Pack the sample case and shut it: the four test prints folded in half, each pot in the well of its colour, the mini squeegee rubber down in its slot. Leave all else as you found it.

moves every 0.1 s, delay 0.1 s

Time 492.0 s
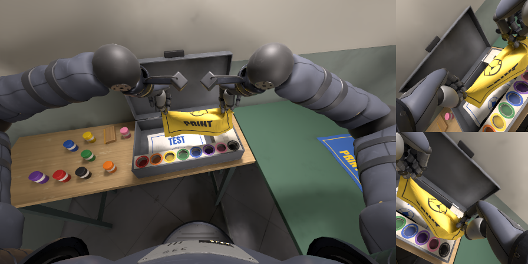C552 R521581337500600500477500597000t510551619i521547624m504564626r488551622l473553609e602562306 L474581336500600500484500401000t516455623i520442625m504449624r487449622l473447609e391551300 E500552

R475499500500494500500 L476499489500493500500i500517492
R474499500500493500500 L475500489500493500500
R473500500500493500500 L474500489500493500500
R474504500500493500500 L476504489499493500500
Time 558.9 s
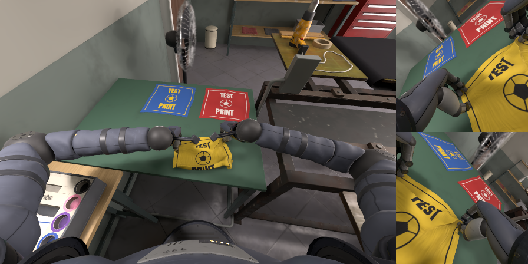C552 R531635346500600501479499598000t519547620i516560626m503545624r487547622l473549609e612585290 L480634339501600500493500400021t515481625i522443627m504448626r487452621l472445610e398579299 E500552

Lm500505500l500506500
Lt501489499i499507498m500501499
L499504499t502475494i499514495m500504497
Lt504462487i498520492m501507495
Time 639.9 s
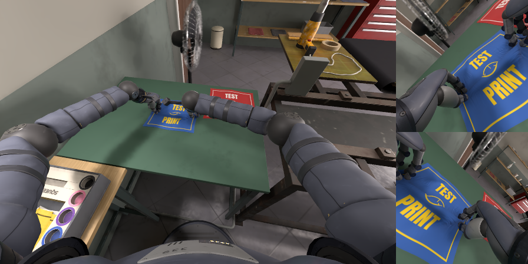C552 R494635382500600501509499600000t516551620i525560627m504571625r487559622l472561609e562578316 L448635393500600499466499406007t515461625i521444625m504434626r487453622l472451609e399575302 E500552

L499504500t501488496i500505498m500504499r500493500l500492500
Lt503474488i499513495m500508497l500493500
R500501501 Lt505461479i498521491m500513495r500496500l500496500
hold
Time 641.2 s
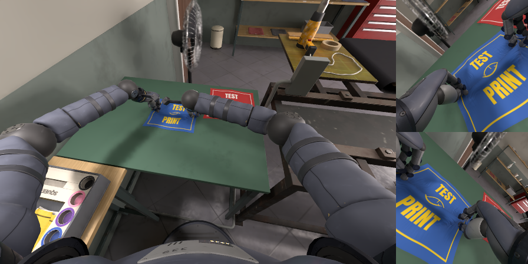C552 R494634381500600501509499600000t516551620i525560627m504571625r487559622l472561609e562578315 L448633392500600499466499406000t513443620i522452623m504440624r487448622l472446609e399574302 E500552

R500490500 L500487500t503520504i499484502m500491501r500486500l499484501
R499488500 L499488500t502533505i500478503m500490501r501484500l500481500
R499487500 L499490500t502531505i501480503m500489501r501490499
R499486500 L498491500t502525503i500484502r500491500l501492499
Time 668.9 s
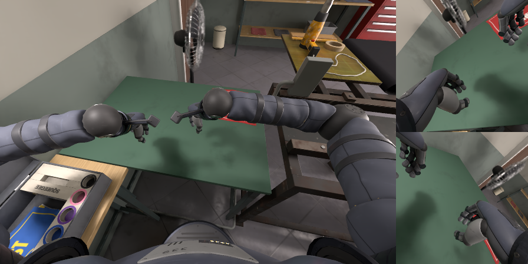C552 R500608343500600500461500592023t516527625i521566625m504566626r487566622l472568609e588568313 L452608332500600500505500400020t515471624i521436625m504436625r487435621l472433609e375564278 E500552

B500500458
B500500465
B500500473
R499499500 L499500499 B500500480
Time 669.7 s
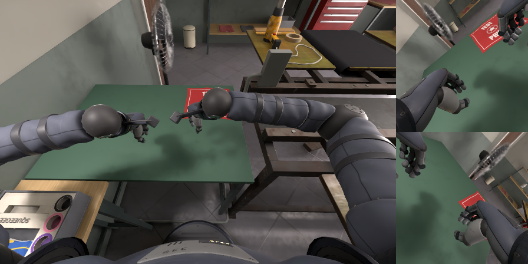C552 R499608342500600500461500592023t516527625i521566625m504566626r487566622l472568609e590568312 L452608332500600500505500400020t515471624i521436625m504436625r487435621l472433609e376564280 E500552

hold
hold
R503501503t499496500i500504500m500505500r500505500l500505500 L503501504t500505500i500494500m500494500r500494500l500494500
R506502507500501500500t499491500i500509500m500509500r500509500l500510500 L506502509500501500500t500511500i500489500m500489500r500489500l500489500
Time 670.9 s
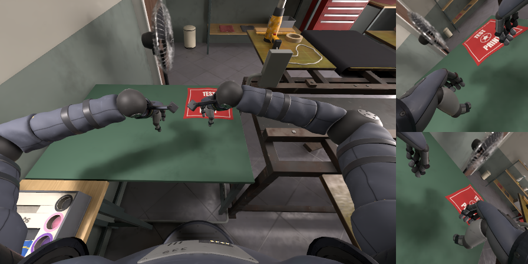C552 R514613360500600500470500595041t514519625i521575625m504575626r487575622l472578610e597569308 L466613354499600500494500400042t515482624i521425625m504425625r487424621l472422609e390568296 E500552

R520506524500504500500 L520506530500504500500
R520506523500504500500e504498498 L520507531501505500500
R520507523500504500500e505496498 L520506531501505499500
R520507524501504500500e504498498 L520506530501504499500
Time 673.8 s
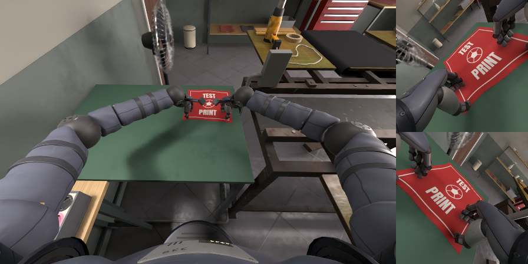C552 R536635384500600501484499599038t515521624i521575625m504575625r487575622l472578610e599576305 L489635386500600501478501402039t515478624i521425625m504424625r487424621l472422609e420578311 E500552

R493502475499499501500t501494501 L494502474t499505500
R494502475t501494501m500500501 L494502474t500505500
R494502475t501493501 L494502474t500506501m500502500e483500493
R494502475 L493502474
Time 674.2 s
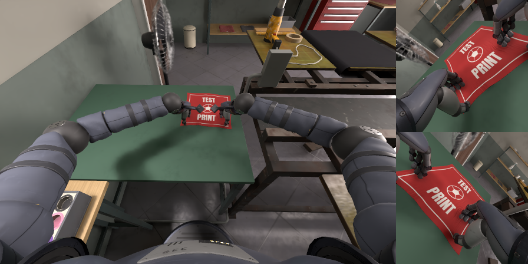C552 R534635376500600501483499599040t515520624i521575625m505575625r487575622l472578610e602577302 L487635376500600501479501402040t514480624i521425625m504425625r487424621l472422609e414579309 E500552

R493502474 L493502474499499500500
R493502474t501494501m499500500 L493502474t501506500
R493502474500499500500t501494501 L494502474
R494502475t501494501e505500495 L493502474
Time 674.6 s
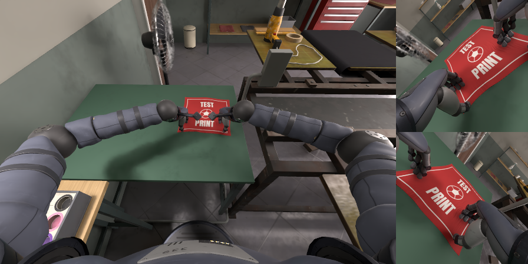C552 R531634365499600501483499598041t515519624i521575625m504575626r487575622l472578610e605578299 L484634366500600501480501402040t515480624i521425625m504426625r487424621l472422609e407579305 E500552

R494503475 L493502474t501506500
R493503474 L494502475m499499500
R493503474 L494502475499499500500
R495503477499499499500 L494502478t500505501m499498500
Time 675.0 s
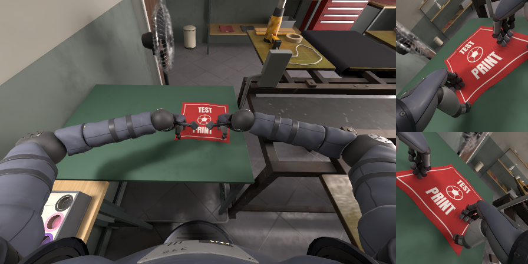C552 R529635356499600501482499598041t514519624i521575625m503575626r487575622l472578610e607579297 L482635356500600501480501402041t515481624i521425625m504427625r487424621l472422609e402581301 E500552

R496503481 L495502481m500498500
R497503485t502493500 L496502485t500506501m500498500
R497503488 L497502489m500498500e496498498
hold
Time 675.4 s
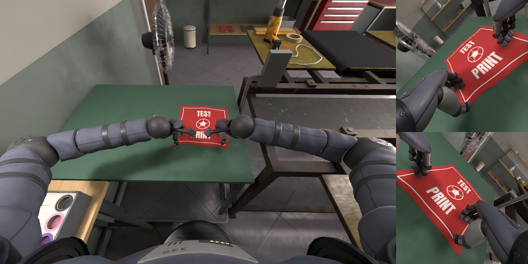C552 R527635349500600501481499598041t515519624i521575625m503575626r487575622l472578610e608581296 L480635349500600501481501402041t515480624i521425625m504425625r487424621l472422609e398582298 E500552

L499502497
Rm501500500 Lt500507501m501499500
Rt502494501
R500502497 Lm501500501
R500500497 L500500498
R500498498t502489501i500505500m500505500r500505499l500505500 L500498498t500512500i500496500m500496500r500495500l500495500
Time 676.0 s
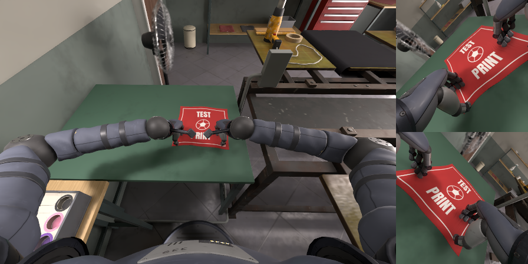C552 R527635348500600500481500598042t515517624i521575625m504575625r487575622l472578610e608581296 L480635348500600500481501402042t515481625i521425625m504424625r487424621l472422609e398580298 E500552

R500494499t502481499i500513500m500513500r500513500l500513499 L500494499t500522499i500487500m499485500r500487500l500487499
R500490501t500477498i500521500m500519500r500517500l500518497 L500490501t500525498i500480500m499479500r500481500l500482497
R500489505t499486499i500517500m500518500r500519500l500515496 L500489505t500515499i500481500m500482500r500483500l500485496
R501490510t498495500i500511500 L500491510t500504500r500489500
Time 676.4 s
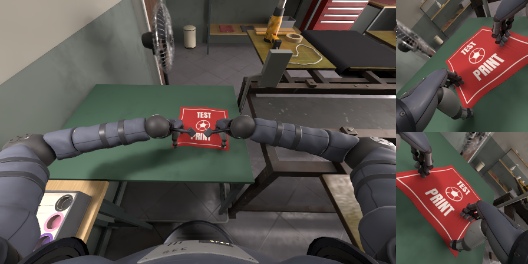C552 R527632348500600500481500598079t517496624i521592626m504590626r487590622l472593608e608579296 L480632348500600500480500402082t515505624i521409626m504408626r487409622l472407608e397579299 E500552

R501492514l500504498e498491506 L500493514i500496500l500496498
R501495515500501500500i500501500 L501495515500499500500
R501496516 L501496516
R502497516 L501497516
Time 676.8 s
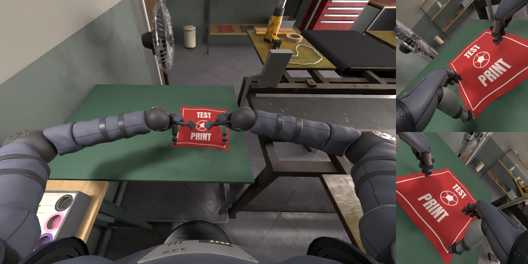C552 R527629354500600500482500598088t515495624i521598626m504598626r487599622l472597606e607577299 L480629354500600500481500402089t515505624i521401626m504402625r487402622l472403606e400578301 E500552

R502497516 L501497516
R501497516 L501497516
R501497516 L500497516
R502498515500501500500 L500497515500499500500
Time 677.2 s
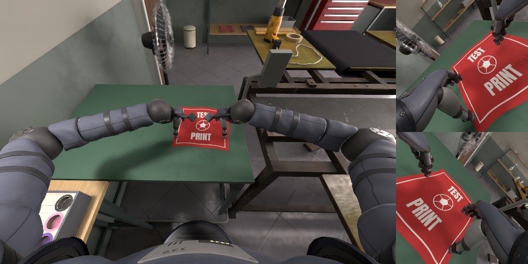C552 R528628361500600500482500598088t515495624i521598626m504598626r487599622l473597606e605576300 L480628361500600500481500402089t515505624i521402626m504402625r487402622l472403606e402577303 E500552

R502498513 L501498514
R501498511 L501498511e505495505
R500498509 L500498508
R500499506 L500499506
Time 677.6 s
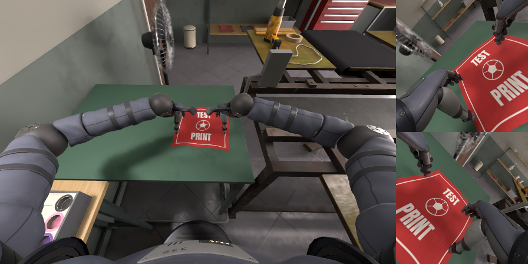C552 R529627366500600500483500598088t515495624i521598626m504598626r487599622l473597606e603575302 L481627367500600500482500402089t515505624i521402626m504402625r487402622l472403606e404575305 E500552

R500499503 L500500503
hold
hold
hold
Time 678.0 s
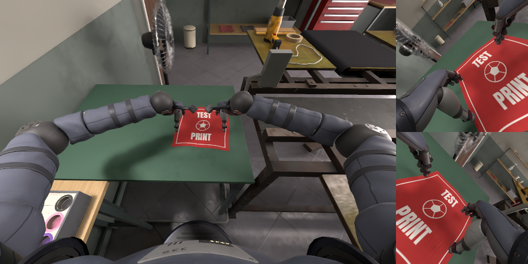C552 R529627368500600500483500598088t515495624i521598626m504598626r487599622l473597606e603575302 L481627368500600500482500402089t515505624i521402626m504402625r487402622l472403606e404575305 E500552

hold
R502502499500501500500 L501501501500501500500
R503503499500502500500 L503503503500502500500
R505504500500503500500 L505504505500503500500
R506505501500504500500 L506505507500504500500
R506508500500505500500 L507508508500505500500
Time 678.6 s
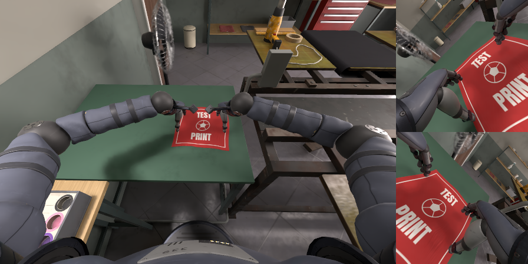C552 R530628368500600500486500599088t515495624i521598626m504598626r487599622l473597606e604576301 L482628370500600500479500402089t515505624i521402626m504402625r487402622l472403606e406576306 E500552

R506511500500505500500 L506512508500504500500
R504513500500503500500 L504513505500503500500
R502512500 L501512502
R500510499 L500509500
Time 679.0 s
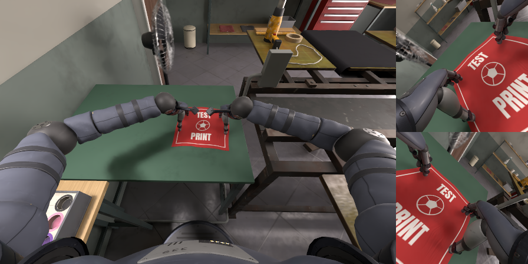C552 R532632368500600500492500600088t515495624i521598626m504598626r487599622l473597606e604578300 L484632372500600500474500404089t515505624i521402626m504401625r487402622l472403606e408577306 E500552

R499507499 L500507499
R499504500e500499501 L500504499
R500504500m500501500 L500504499l500498499
L500504500
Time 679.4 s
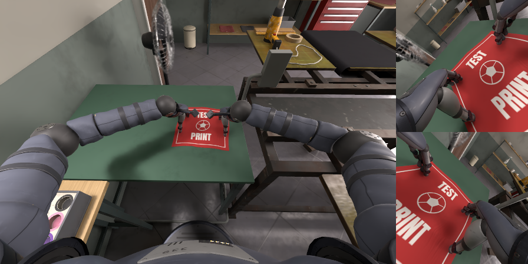C552 R532635368500600501492499600088t515495624i521598626m504598625r487599622l473597606e603579301 L484635373500600501473501404089t515505624i521402626m504401625r487402622l472403606e409579306 E500552

hold
hold
Rt500505500i500496500m500495500r500495500l500495502 Lt500495500i500504500m500505500r500504500l500505502
hold
Rt500506500l500495502 Li500504500r500504500l500505502
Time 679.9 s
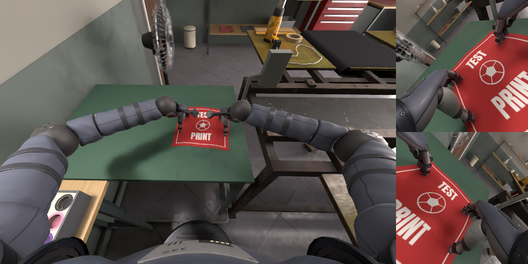C552 R532635368500600501492499600084t515497624i521595626m504597625r487596622l473592608e603579301 L484635373500600501473501404086t515504624i521405626m504402625r487405622l473408608e409579306 E500552

Rt500506500i500497499m500494500r500495500l500494501 Lt500494500i500504499m500506500r500504500l500506501
Rt500507501i500496500l499496500 Lt500494501i500504500r500504500
Rt500507501i500496500r500495500 Lt500494500i500504500m500501501r500505500l499503500
Rt500507500i500494500m500494500r500495500 Lt500494500i500506500r500505500l499499499
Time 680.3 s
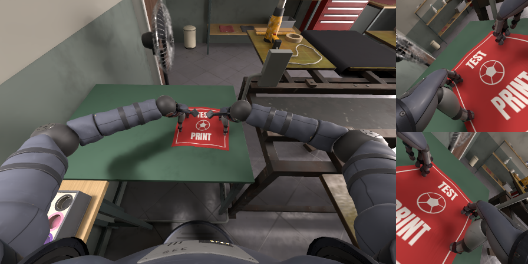C552 R532635368500600501492499600078t515500624i521592625m504595625r487591622l473583611e603579301 L484635373500600501473501404080t514500624i521409625m504403625r487409622l474417611e409579306 E500552

Rt500506500r500495500l499503498 Li500505500r500505500l499497498
Ri500495500m500494500r500495500 Lt501494500i500505500r500505500
Rt500507500i500494500r500495500l499508498 Lt501494500i500505500r500505500l499493498
Rm500495500r500495500 Lt500494500i500505500r500505500l499492498
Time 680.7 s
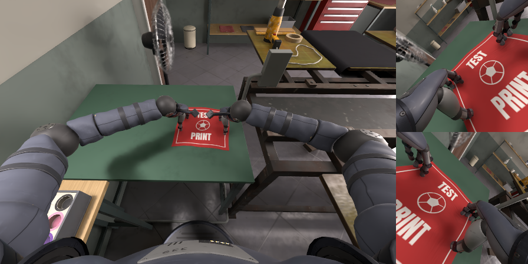C552 R532635368500600501492499600071t515502624i521587625m504591625r487584622l473584611e603579301 L484635373500600501473501404072t515495624i521415625m504403625r487416622l473417611e409579306 E500552

Rt500507500i500494500m500495500r500495500 Lt500494500i500505500r500505500
Rt500507500i500494500m500495500r500495500 Lt500494500i500505500r500505500
Rt500507500m500495500r500495500 Lt500494500i500505500r500505500
Rt500507500i500495500m500495500r500495500 Lt500494500i500505500r500505500
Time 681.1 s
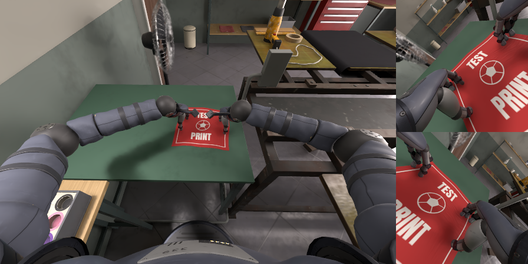C552 R532635368500600501492499600064t515506624i521584625m504587625r487579622l472590609e603579301 L484634373500600501473501404066t515492624i521419625m504403625r487421622l472410609e409579306 E500552

Rt501507500i500495500m500495500r500495500 Lt500494500i500505500r500505500
Ri500495500m500495500r500495500 Li500505500r500505500
Rt501506500i500495500m500495500r500495500 Lt500495500i500505500r500505500
Rt500506500i500495500m500495500r500495500 Lt500495500i500505500r500505500
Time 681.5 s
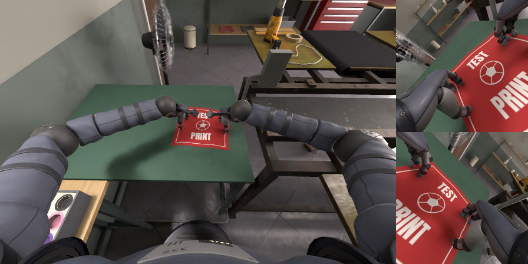C552 R532635368500600501491499600058t515509624i521582625m504583625r487573622l472591609e603579301 L484634373500600501473501404062t515489624i521422626m504403625r487427622l472410609e409579306 E500552

Rt500506500i500495500m500495500r500495500 Li500505500r500505500
Rt500506500i500495500r500495500 Lt501495500i500506500r500506500
Ri500501500m500495500r500495500 Lr500506500
Rt501506500i500501500r500495500 Li500501500r500506500
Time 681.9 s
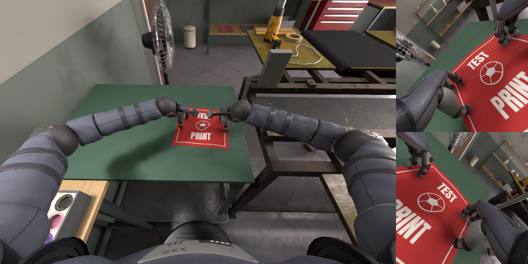C552 R532635368500600501491499600053t514511624i521579625m504579625r487566622l472591609e603579301 L485634373500600501473501404057t515485624i521423626m504404626r487435622l472410609e409579306 E500552

Rm500495500r500495500 Lt500496500r500506500
Rt500501500r500495500 Lr500506500
Rt501508500i500496500m500498500r500511500 Lt500496500r500506500
Rt502522497i500488499m500494499l501499500 Lt500496500r500506500
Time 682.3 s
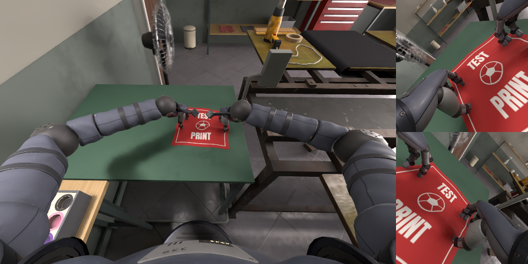C552 R532635368500600501491499600051t515513624i521580625m504579626r488561622l472591609e603579301 L485634373501600501473501404056t515484624i521422626m504403626r487441622l472410609e409579306 E500552

Rt503535492i499481497m500490498 Lr500506500
Rt503537489i499481496m500487497r500502500l500498501 Lt500496500r500506500
Rt502526490i500485496m500485497r500495500l500497501 Lt501494499i500505499m500502500r499488501
Rt501513495i500489497m500486498r500491500 Lt502479496i500512498m500506500r500471499l500501500
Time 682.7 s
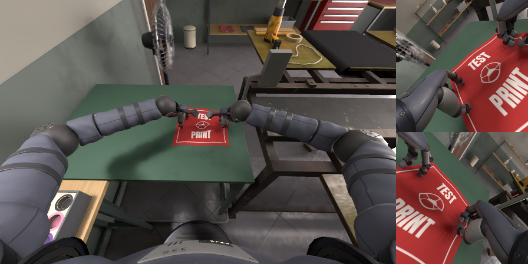C552 R532635368500600501491500600000t518550615i520559622m504568623r487572622l472588609e603579301 L485634373500600501473501404056t515483624i521422626m504403625r487446622l472410609e409579306 E500552

Rt501507498i500490498m500490499r500491500l500499500 Lt503466491i500519496m500510500
Rt501507498i500489497m500493499r500493500 Lt503466488i500519495m500513499r501485499l501502501
Rt498481509i500505503m500503503r500497500l500500499 Lt502477491i500515496m500515499r500500499l500502501
Rt498484508i500502502m500501503r500494500l500497500 Li499510498m500515499r500506500
